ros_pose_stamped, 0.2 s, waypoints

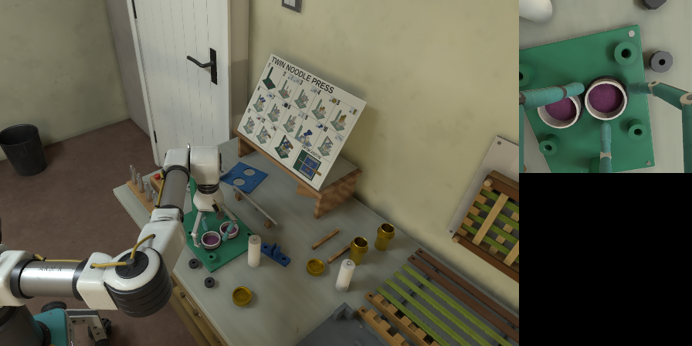R 652 -114 34, 0 0 -100, -90 44 0, 66, tips 0 -39 199, 34 20 199, -34 20 200. Base. Camera 441 -853 929, 34 69 -64, 91 -41 4
pose: {position: {x: 0.6520, y: -0.1137, z: 0.0338}, orientation: {x: 0.527, y: -0.850, z: -0.001, w: 0.002}}
gripper: {position: 0.0659}
thumb: {thumb_x: 0.0000, thumb_y: -0.0393, thumb_z: 0.1991}
index: {index_x: 0.0339, index_y: 0.0201, index_z: 0.1994}
middle: {middle_x: -0.0340, middle_y: 0.0198, middle_z: 0.1997}
base: {forward: 0.0000, left: 0.0000, turn_left: 0.000}

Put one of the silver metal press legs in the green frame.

pose: {position: {x: 0.6417, y: -0.1008, z: 0.0765}, orientation: {x: 0.527, y: -0.850, z: 0.000, w: 0.002}}
gripper: {position: 0.0665}
thumb: {thumb_x: 0.0000, thumb_y: -0.0393, thumb_z: 0.1992}
index: {index_x: 0.0343, index_y: 0.0202, index_z: 0.1995}
middle: {middle_x: -0.0341, middle_y: 0.0198, middle_z: 0.1997}
base: {forward: 0.0001, left: 0.0002, turn_left: 0.000}
